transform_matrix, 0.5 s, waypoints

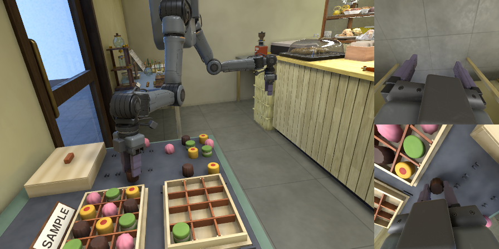R -57 -700 977, -6 -10 -99, -86 50 0, 35. L 541 286 939, 0 0 -100, 0 -100 0, 94. Base. Camera 231 -1260 1369, -16 91 -39, 99 14 -8
right matrix: -0.500 -0.864 -0.062 -0.057 -0.858 0.504 -0.102 -0.700 0.120 0.002 -0.993 0.977; gripper: 0.035
left matrix: 1.000 0.000 0.000 0.541 0.000 -1.000 0.000 0.286 0.000 0.000 -1.000 0.939; gripper: 0.094
base: 0.000 0.000 0.000

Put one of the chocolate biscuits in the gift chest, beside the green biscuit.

right matrix: -0.500 -0.864 -0.062 0.003 -0.858 0.504 -0.103 -0.748 0.120 0.002 -0.993 1.022; gripper: 0.033
